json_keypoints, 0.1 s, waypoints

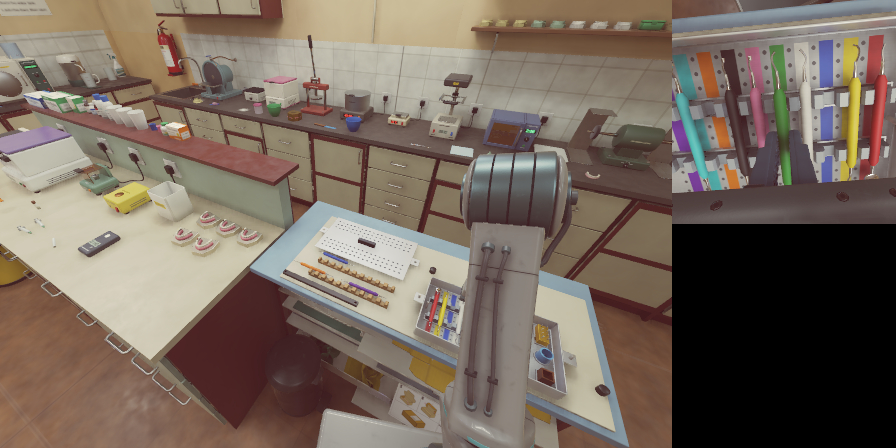R 462 -143 56, 0 0 -100, 31 95 0, 10. Base. Camera 8 165 725, 75 14 -64, 18 -98 0
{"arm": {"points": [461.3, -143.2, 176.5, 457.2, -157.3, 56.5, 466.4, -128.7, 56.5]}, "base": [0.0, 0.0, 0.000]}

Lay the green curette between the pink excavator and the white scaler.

{"arm": {"points": [461.1, -143.4, 168.9, 458.4, -152.2, 48.8, 464.7, -133.1, 48.9]}, "base": [0.2, 0.0, 0.000]}
